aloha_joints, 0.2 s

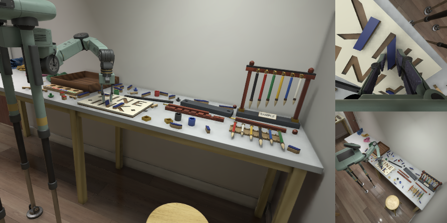R joints -24 106 84 139 75 82 16, 439 -230 852, 0 0 -100, -76 65 0, 27. Torso joints 618. Base. Camera -377 -1112 1243, 81 46 -36, 52 -85 8
[-0.423, 1.856, 1.468, 2.423, 1.307, 1.427, 0.287, 0.23, 0.618, 0.000, 0.000, 0.000]

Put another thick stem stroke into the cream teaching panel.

[-0.484, 1.871, 1.364, 2.390, 1.219, 1.492, 0.412, 0.29, 0.618, 0.000, 0.000, 0.000]
